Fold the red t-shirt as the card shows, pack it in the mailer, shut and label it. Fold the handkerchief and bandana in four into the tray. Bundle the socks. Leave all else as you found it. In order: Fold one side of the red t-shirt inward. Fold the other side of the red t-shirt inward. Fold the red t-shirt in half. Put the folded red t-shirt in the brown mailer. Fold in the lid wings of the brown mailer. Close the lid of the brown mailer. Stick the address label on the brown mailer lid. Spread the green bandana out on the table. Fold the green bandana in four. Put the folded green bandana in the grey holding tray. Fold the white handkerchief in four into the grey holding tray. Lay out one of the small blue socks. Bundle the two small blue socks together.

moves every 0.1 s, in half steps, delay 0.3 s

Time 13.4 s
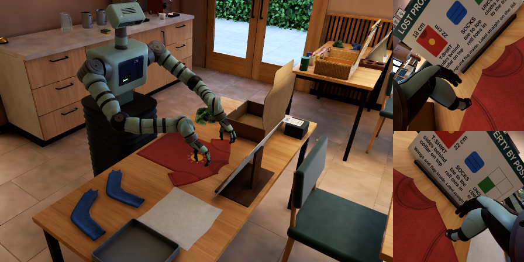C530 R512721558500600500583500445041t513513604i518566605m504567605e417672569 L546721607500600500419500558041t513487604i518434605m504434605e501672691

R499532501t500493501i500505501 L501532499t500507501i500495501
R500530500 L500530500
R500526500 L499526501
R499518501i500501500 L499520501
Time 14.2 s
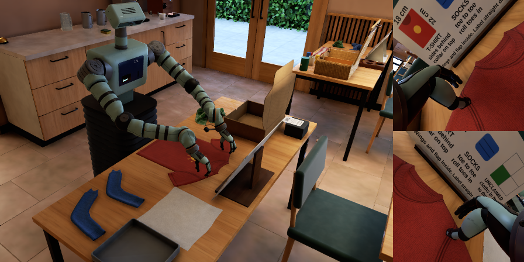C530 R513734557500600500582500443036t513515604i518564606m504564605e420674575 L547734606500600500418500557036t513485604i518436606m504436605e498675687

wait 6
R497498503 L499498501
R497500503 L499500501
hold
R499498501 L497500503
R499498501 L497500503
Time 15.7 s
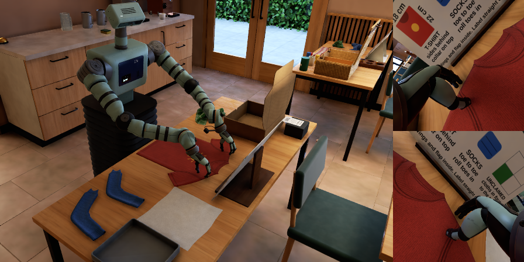C530 R513735557500600500582500443036t513515604i518564606m504564605e421675575 L547736606500600500418500557036t513485604i518436606m504436605e497675686

R497498500
L499498501
hold
hold
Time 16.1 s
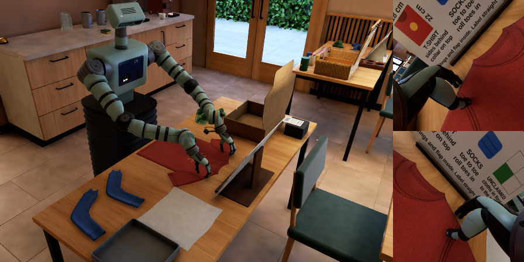C530 R513736557500600500582500443036t513515604i518564606m504564605e421675575 L547737606500600500418500557036t513485604i518436606m504436605e497675686

R497498503 L497496503500498500500
R499504501 L496498501
R499510501 L496500501501498499500
R499508501499500499500 L497502503
R497504503 L497502503
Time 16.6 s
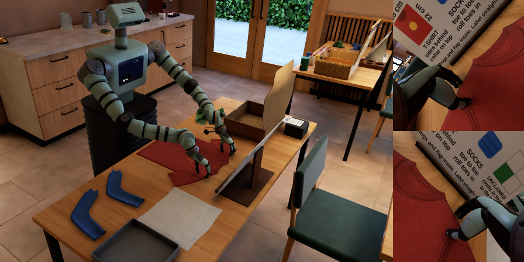C530 R513736557500600500582500443036t513515604i518564606m504564605e421675576 L547737606500600500418500557036t513485604i518436606m504436605e497675685

R496504501
R497502500 L499502501t500502501
Rt500499501
L499504501
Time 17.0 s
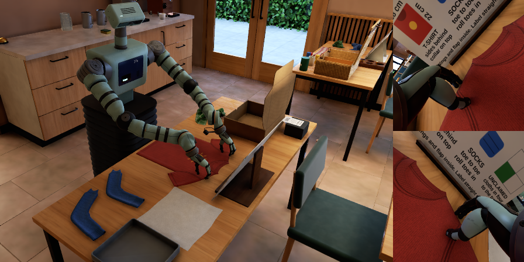C530 R513738557501600500582499443036t513515604i518564605m504564605e421675576 L546738606501600500417500556035t512484604i518436606m504436605e496675685

L498504504500500500500
R499504501 L498504504t501503500
hold
hold
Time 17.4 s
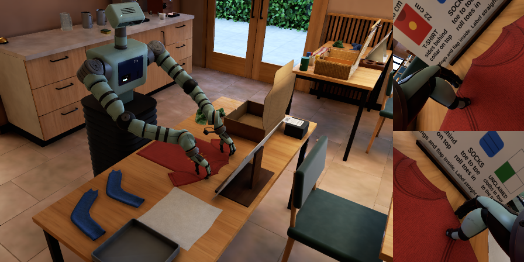C530 R513738557501600500582499443036t513515605i518564605m504564605e421675576 L546737606500600500417500556035t512484605i518436606m504436605e496675685

Rt500499500
R496502501 Lt501504501
hold
hold
hold
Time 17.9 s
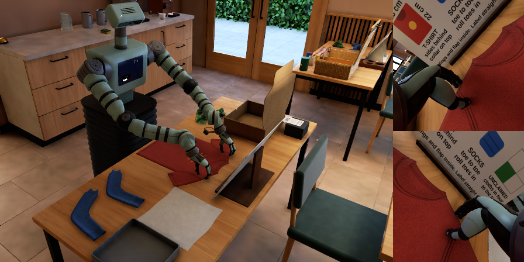C530 R513738557500600500582500443036t513515605i518564605m504564605e421675576 L546738606500600500417500556035t512484604i518436606m504436605e496675685

Rt500505500i500494500m500495500 Lt501496500i500506500m500505500
hold
R497504500i500494500 Lt500495500i500506500
Rt500505500i500494500m500495500 Li500506500m500505500
Rt500505500i500494500 Lt500495500i500506500
Rt500505500i500494500m500495500 Lt501495500i500507500m500505500
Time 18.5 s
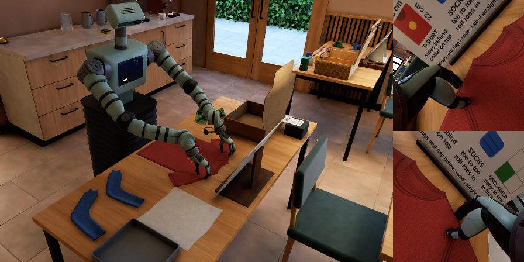C530 R513738557501600500582499443029t513517605i518559606m504560605e421675576 L546737606500600500417500556029t512483605i518441606m504441605e496675685

Rt500506500i500494500m500495500 Lt501494499i500507499m500505500
Rt500507499i500494499m500495500 Lt501493499i500507499m500505500
R499504501t500507499i500493499m500495500 Li500506500m500505500
Rt500502500i500494500m500495500 Lt500495500i500505500m500505500
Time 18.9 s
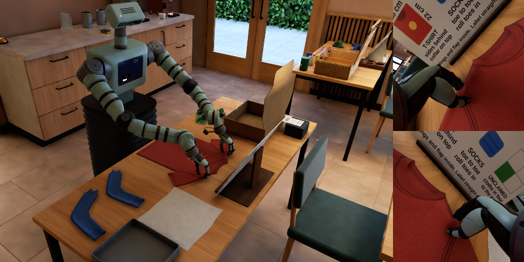C530 R512737557500600500582500443022t513519605i518552606m504554605e421675577 L546737606500600500417500556021t512481605i518448606m504446605e496675685

R500502500m500495500 Lt500496500i500505500m500505500
Ri500495500m500495500 Lt500495500i500506499m500505500
R497504500i500494499m500495500 Lt501500500i500506499m500505500
Ri500494498m500495500 Li500506498m500505500
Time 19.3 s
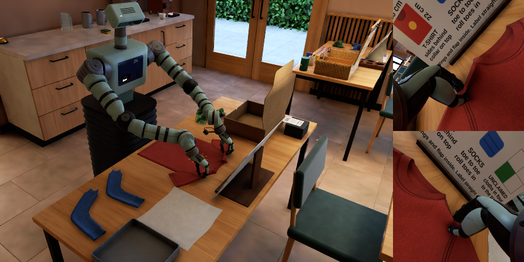C530 R513738557500600500582499443012t512522605i518546606m504548605e422675577 L546737606500600500417500556011t512477605i518454606m504452605e496675685

Rm500495500 Lm500505500
Rm500495500 Lm500505500
R499506501t501516496i499494497m500496498 Lt501484496i499507497m500504498
Rt503530489i498486492m501493495 Lt503471489i497514492m501507495
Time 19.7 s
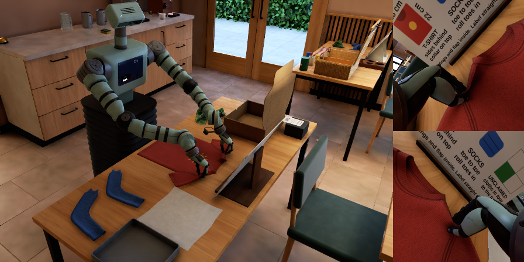C530 R513737557501600500582499443006t513522605i518538604m504542606e421675576 L546737606500600500417500556005t512477605i518461604m504458605e496675685

R497504500t505539481i497481487m501490492 L500502503t505463481i496520487m501510492
R497504500m500491494 Lt505465482i495519488
L501504501i496520487m499509494
Rt505537481 Lt505466482
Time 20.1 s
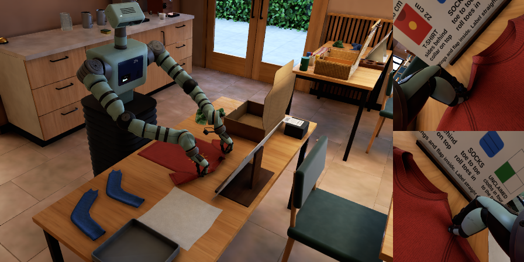C530 R513738557500600500582499443000t512524605i517536603m505538603e422675577 L546737606500600500417500556000t513473604i518464603m505462604e496675685

Rm500491495 Lm501509495
L500504503t505466482
Lm501510494
Lt505465482
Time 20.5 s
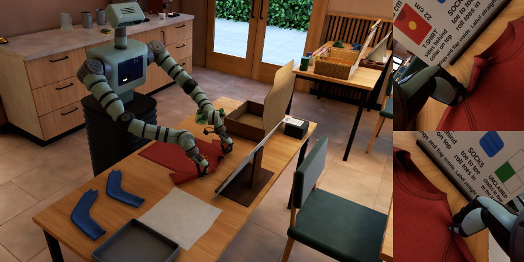C530 R513738557501600500582499443000t513526604i517537604m504537603e421675576 L546738606500600500417500556000t512472604i518464603m504462603e496675684

hold
hold
hold
Lm502511494
hold
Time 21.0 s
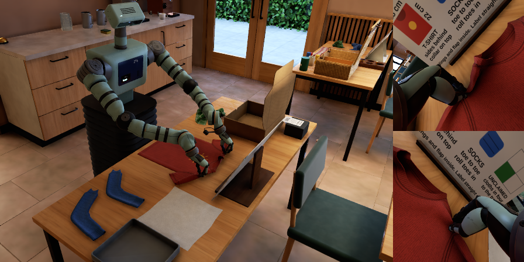C530 R513738557501600500582499443000t513526604i517537604m504537604e421675576 L546738606500600500417500556000t512470604i518463604m503462604e496675684

hold
R499504501
Lt506467482
hold
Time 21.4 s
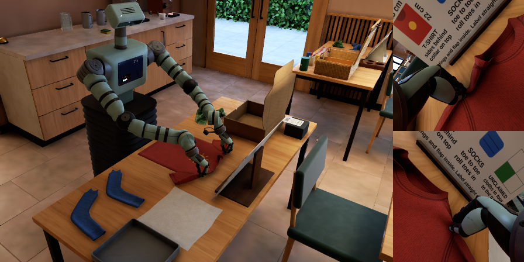C530 R513738557501600500582499443000t513526604i517537604m504537604e421675576 L546738606500600500417500556000t511470604i518462604m503462605e496675684

L500506503
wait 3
R497496500 L500498503
R499488499 L501490504
R500478500 L501478504
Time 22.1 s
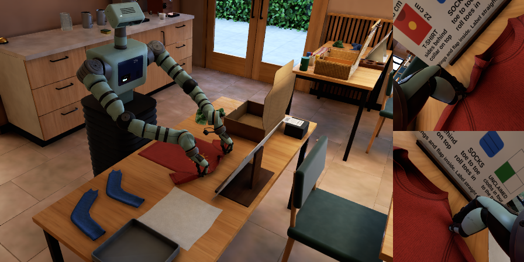C530 R513738557501600500582499443000t513526604i517537604m504537604e422675577 L546738606500600500417500556000t511469604i518462604m503462605e496675684

R499466501500500500500 L500466503
R497458500 L499460501
R500456500 L501456501m502512492
R500458500 L501456501
